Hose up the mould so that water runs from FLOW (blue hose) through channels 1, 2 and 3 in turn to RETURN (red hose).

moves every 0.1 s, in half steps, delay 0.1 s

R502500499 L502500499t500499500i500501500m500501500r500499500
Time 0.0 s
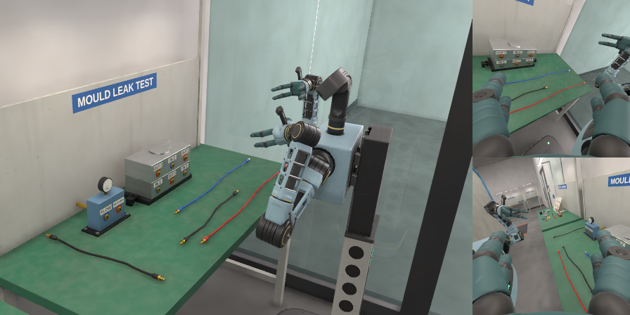C523 R567625731440507420424523560112t519434631i519566631m481566631r481434631e607697771 L543632620463530588583468546112t519566631i519434631m481434631r481566631e546687553

Lt500488500i500512500m500512500r500488500
L500500500i500512500m500512500r500488500
Lt500489500i500511500m500511500r500489500
Lt500489500i500511500m500511500r500489500
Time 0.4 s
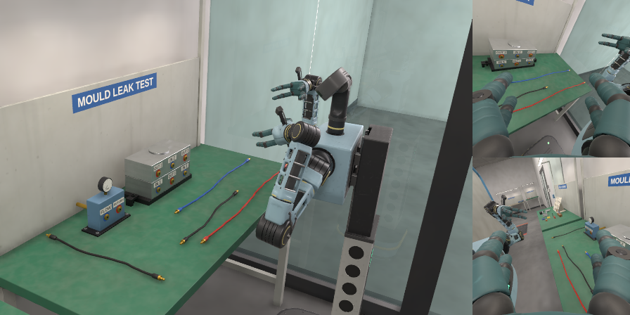C523 R567625731440507421424523560112t519434631i519566631m481566631r481434631e607697771 L543632620463530588583467546095t519555631i519444631m481444631r481556631e546687553

L503498500t500489500i500511500m500511500r500489500
Lt500489500i500511500m500511500r500489500
Lt500489500i500511500m500511500r500489500
Lt500489500i500511500m500511500r500489500
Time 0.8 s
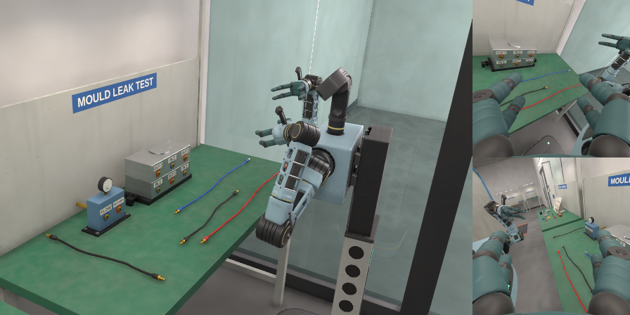C523 R567625731440507420424523560112t519434631i519566631m481566631r481434631e607697771 L543632620463530588583467546073t519544631i519454631m481454631r481546631e546687553

Lt500489500i500511500m500511500r500489500
Lt500495500i500505500m500505500r500495500
Lt500496500i500505500m500505500r500495500
L504500499t500495499i500506499m500506499r500494499
Lt500486496i500520495m500520495r500480495
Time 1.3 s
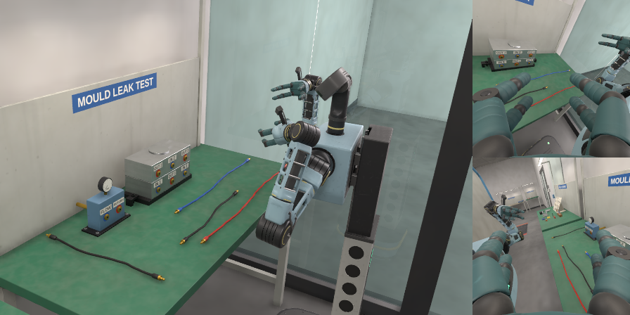C523 R567625731440507420424523560112t519434631i519566631m481566631r481434631e607697771 L543632620463530588583467546050t519532631i519466632m481466632r481534632e546687553

Lt500495499i500508499m500508499r500492499
Lt500504501i500497501m500497501r500503501
Lt500508502
hold
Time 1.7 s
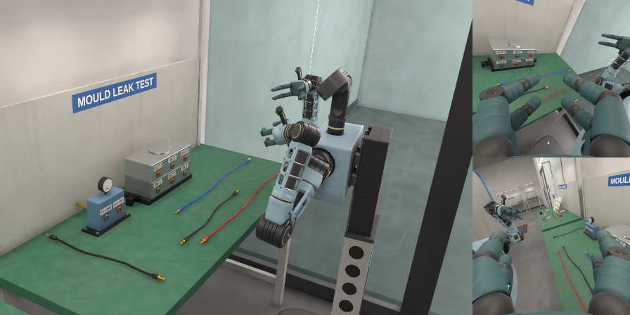C523 R567625731440507421424523560112t519434631i519566631m481566631r481434631e607697771 L543632620463530588583468546032t519524630i519477630m481477630r481523630e546687553

Li500497500m500497500r500503500
R504498499 L503498498t500501500
R504492499e500494500 L503492498e500494500
R503482500e500484500 L502482499e500482500
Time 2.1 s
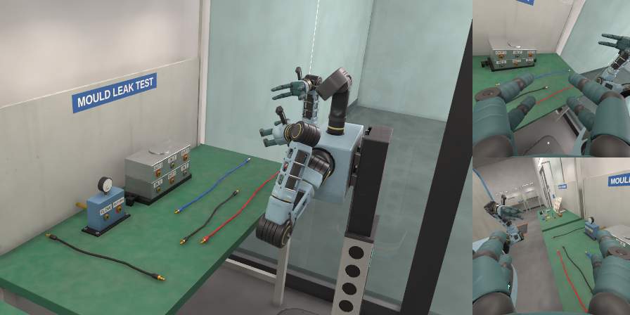C523 R567625731440507420424523560112t519434631i519566631m481566631r481434631e607697771 L543632620463530588583467546044t519530631i519470631m481470631r481530631e546687553

R503470500e500470500 L503470500e500470500
R503456500e500458500 L503456500e500458500
R502444499e500446503 L503444500e500444497
R502434499e499434506 L502434499e501432494
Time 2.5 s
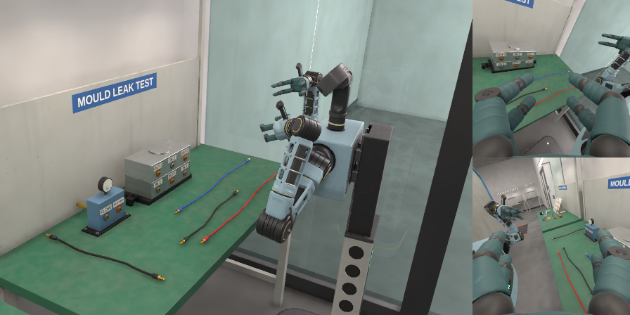C523 R567620731440507420424523560112t519434631i519566631m481566631r481434631e607693771 L543626620463530588583468546044t519530631i519470631m481470631r481530631e546683553

R502432499e499434506 L502432499e501432494
R504436499e500438503 L502438499e500438497
R503442500e500444500 L504442499e500442500
R503444500e500446500 L504444499e500444500
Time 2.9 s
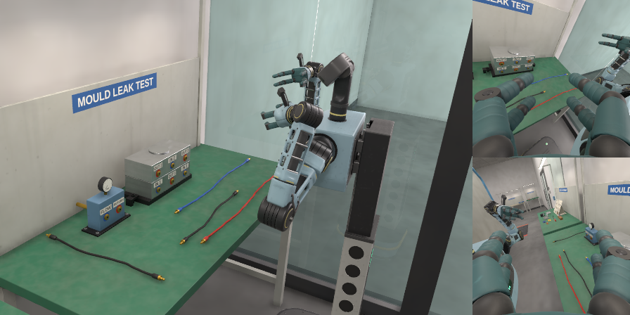C523 R567609731440507420423523560112t519434631i519566631m481566631r481434631e607682772 L543616620463530588583468546044t519530631i519470631m481470631r481530631e546672552

R503446500e499448498 L503446500e500448500
R502446499e500446500 L503446500e500446500
R503448498e500448500 L502446499e500448500
R503448498e502450499 L502448499e498450501
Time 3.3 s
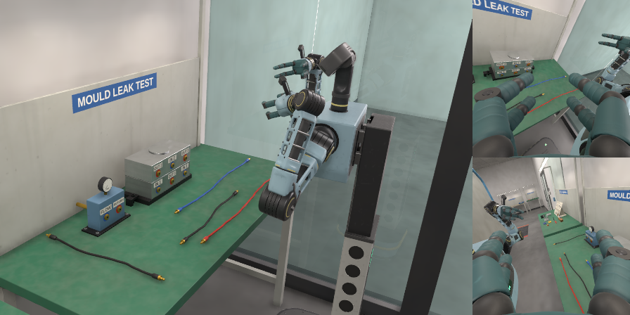C523 R567601731440507420424523560112t519434631i519566631m481566631r481434631e607673772 L543608620463530588583468546044t519530631i519470631m481470631r481530631e546663552

R504448499e500448500 L502448499e500448500
R503448500e500450500 L504450499e500450500
R503448500e500448500 L504448499e500448500
R502448499e499448498 L504448499e500448500
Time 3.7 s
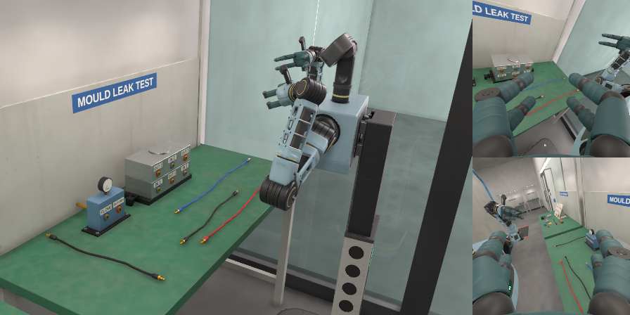C523 R567592731440507420424523560112t519434631i519566631m481566631r481434631e607665772 L543598620463530588583468546044t519530631i519470631m481470631r481530631e546654552

R502448499e500450497 L503448500e501450502
R502446499e500448497 L502446499e501448502
R503444500e500444500 L502442499e500444500
R504444499e500444500 L502444499e500444500
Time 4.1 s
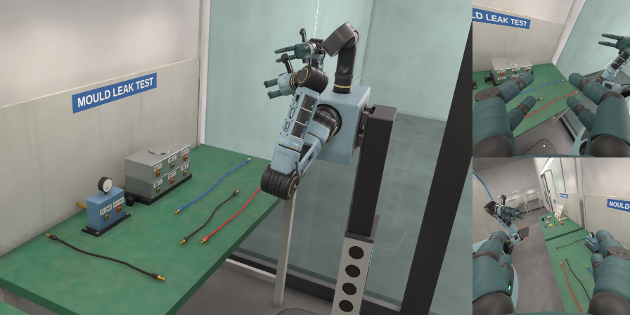C523 R567583731440507420424523560112t519434631i519566631m481566631r481434631e607656772 L543590620463530588583467546044t519530631i519470631m481470631r481530631e546646552

R504448499e500448497 L503448500e500450503
R504456499e501458492 L504456499e499460508
R503468500e501470492 L504468499e499472508
hold
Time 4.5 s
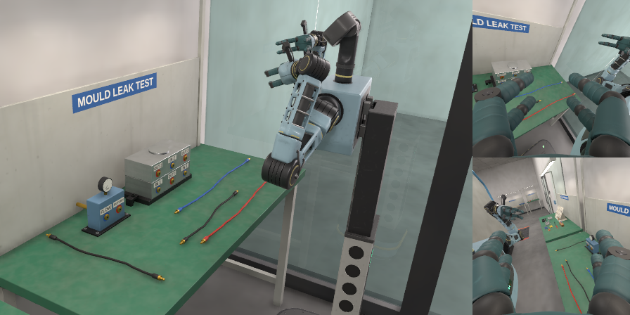C523 R567575731440507421424523560112t519434631i519566631m481566631r481434631e607647771 L543581620463530588583468546044t519530631i519470631m481470631r481530631e546637552

R502492499
hold
hold
hold
hold
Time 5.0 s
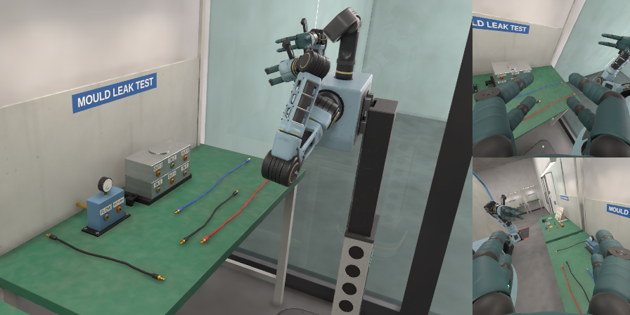C523 R567574731440507421424523560112t519434631i519566631m481566631r481434631e607645771 L543580620463530588583467546044t519530631i519470631m481470631r481530631e546635553

B507501498
B518503495
B531505492
B540506490
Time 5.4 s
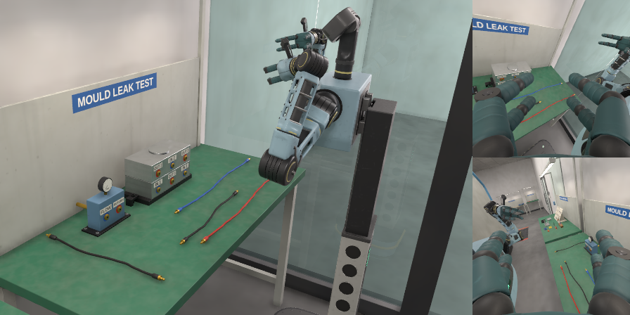C523 R566573731439507421424523561112t519434631i519566631m481566631r481434631e604645771 L542580620463529588583468545044t519530631i519470631m481470631r481530631e542635554

B547507488
B551508487
B551508487
B546507488
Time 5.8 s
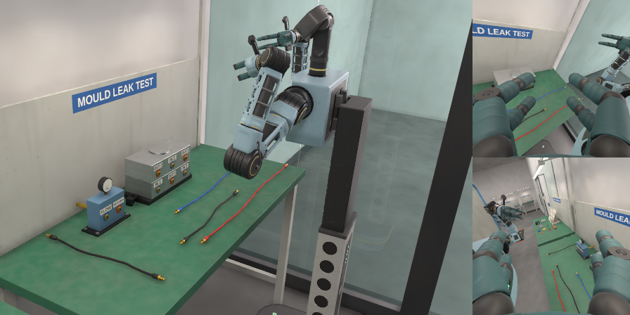C523 R544574740436507423427524564112t519434631i519566631m481566631r481434631e589645777 L516580630467530590585467542044t519530631i519470631m481470631r481530631e519635562

B539506490
B529505493
B517503496
hold
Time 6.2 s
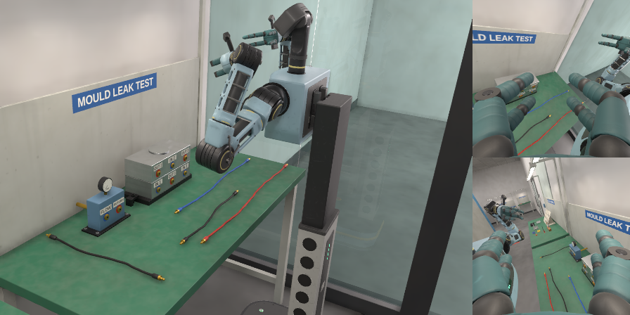C523 R531574745434507425428524566112t519434631i519566631m481566631r481434631e576645781 L499580636470530590586467540044t519530631i519470631m481470631r481530631e499635569

hold
hold
hold
hold
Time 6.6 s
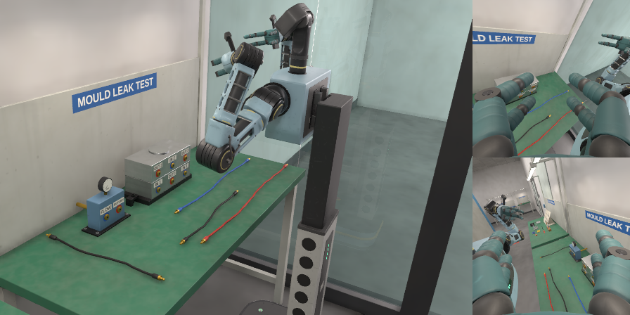C523 R533573745434507425428523566112t519434631i519566631m481566631r481434631e575645782 L501580636470530591586468539044t519530631i519470631m481470631r481530631e498635569

hold
hold
hold
L508498497
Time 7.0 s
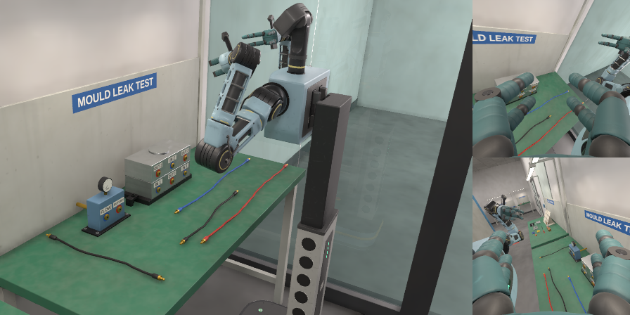C523 R531574745434507425428524566112t519434631i519566631m481566631r481434631e574645782 L499580636470530591586467539044t519530631i519470631m481470631r481530631e498635569

hold
hold
hold
hold
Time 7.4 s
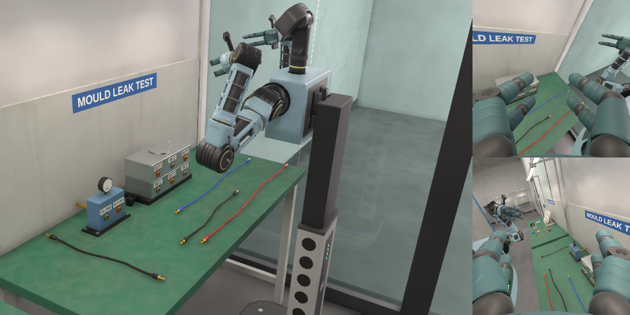C523 R532573745434507425428523566112t519434631i519566631m481566631r481434631e574645782 L500580636470530591586468539044t519530631i519470631m481470631r481530631e498635569

L504500502500502500500
L510500507499506496500
L517500517501514487500
L527500530501524477500
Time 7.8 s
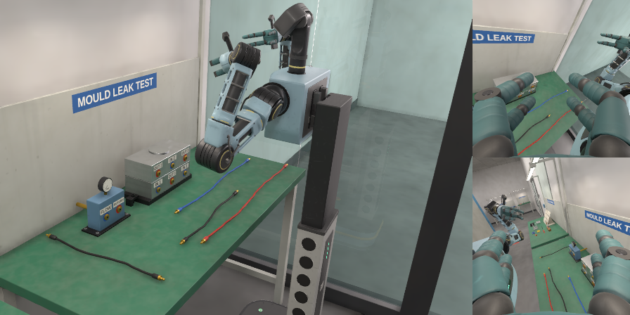C523 R532573745434507425428523566112t519434631i519566631m481566631r481434631e574645782 L500580637472530591586466538044t519530631i519470631m481470631r481530631e498635569

L535500541501534467500
L545500552503544456500e494494502
L553496556503550443500e491494504
L559488558503556426500e491492504
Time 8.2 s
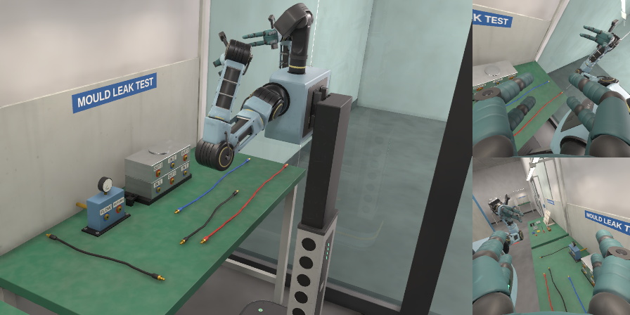C523 R532573745434507425428523566112t519434631i519566631m481566631r481434631e574645782 L506580644496533594584450521044t519530631i519470631m481470631r481530631e498634569

L559478558502558410500e491490501
L553466556502558393500
L534454554500556374500
L507444557496550357500
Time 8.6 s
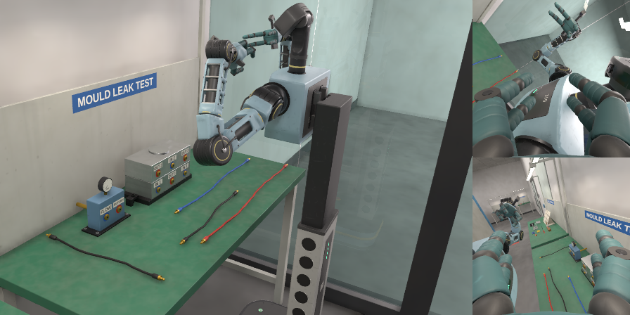C523 R532573745434507425428523566112t519434631i519566631m481566631r481434631e574645782 L516577654541522588551414498044t519530631i519470631m481470631r481530631e496632569

L466442566489542341500
L423456581479532328500
L375486597470522315500e497500502
L337538615457512307500e500502500
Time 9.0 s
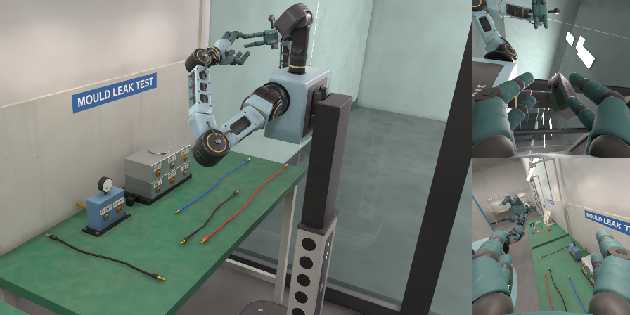C523 R532573745434507425428523566112t519434631i519566631m481566631r481434631e574645782 L511567665562478575464407502044t519530631i519470631m481470631r481530631e495630569

L310608630445500301500e505498494
L304690632430488301500e509492489
L319766616416464322500e511466477
L345822575397446347500e508446474
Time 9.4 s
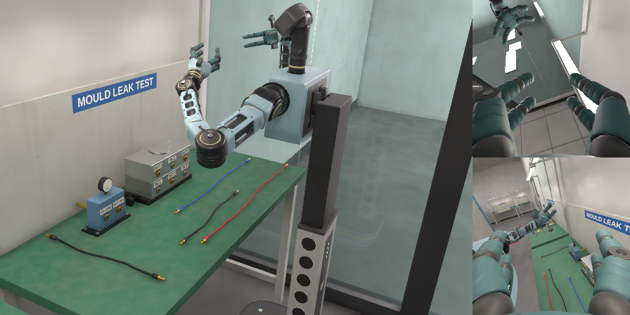C523 R532573745434507425428523566112t519434631i519566631m481566631r481434631e574645782 L480584686520453586402493519044t519530631i519470631m481470631r481530631e495631569

L363844535389444346500
L385832514402448327500e480508520
L419806511423444311500e461544553
L467780516434438313500e448556575
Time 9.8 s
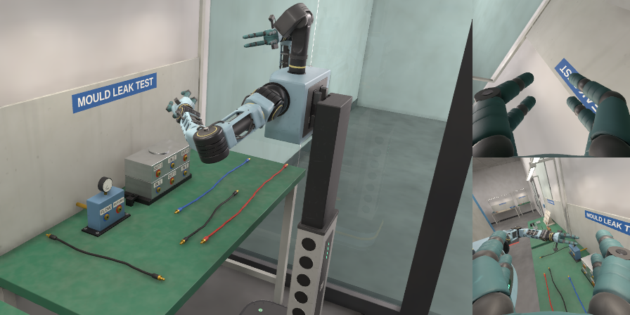C523 R532573745434507425428523566112t519434631i519566631m481566631r481434631e575645782 L455638694474511596437574474044t519530631i519470631m481470631r481530631e495626568

L509754513433432329500e441550589
L543724501428430352500e439536596
L560690484424430377500e441522597
L564656466420432403500e445508594
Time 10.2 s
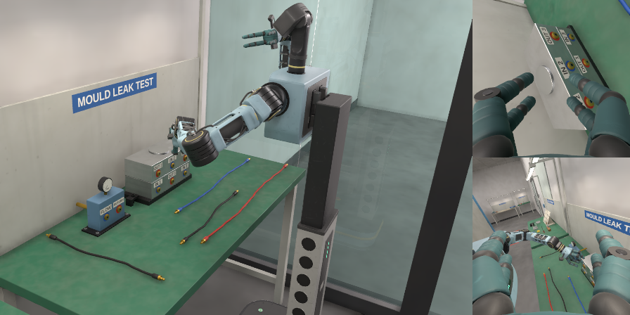C523 R531573745434507425428523566112t519434631i519566631m481566631r481434631e575645782 L454677696478562576523578442044t519530631i519470631m481470631r481530631e486635580

L558622451420436427500e451498590
L545592443424440449500e458492582
L533566439429446467500e464488573
L521544443439454480500e471486563
